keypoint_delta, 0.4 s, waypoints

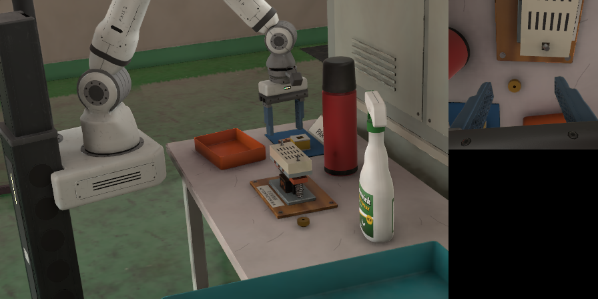R 103 614 1738, -1 100 0, -92 -1 -39, 69. Camera 1553, -3 36 93, 100 8 0

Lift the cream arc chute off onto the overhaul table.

R500490411504501487496499509
